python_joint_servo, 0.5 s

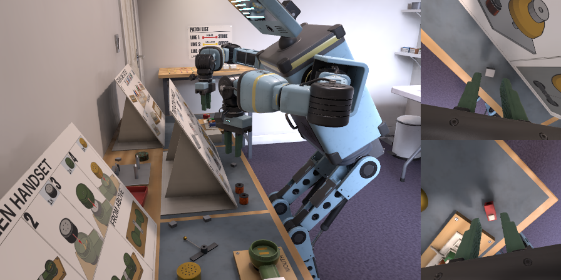R joints 131 59 -97 124 -84 89 -79, 425 -257 57, 0 1 -100, -59 -81 0, 30. L joints 130 70 -96 130 94 -90 97, 399 304 53, 1 0 -100, 60 -80 0, 30. Torso joints 355. Base. Camera 578 1295 460, -10 -93 -34, -99 12 -3
right.servo_j([2.289, 1.034, -1.686, 2.167, -1.465, 1.547, -1.387])
right.gripper.move(0.030)
left.servo_j([2.275, 1.216, -1.673, 2.261, 1.639, -1.573, 1.689])
left.gripper.move(0.030)
torso.move(0.355)
base.move(0.000, 0.000, 0.000)

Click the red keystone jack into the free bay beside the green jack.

right.servo_j([2.230, 1.030, -1.710, 2.164, -1.532, 1.502, -1.387])
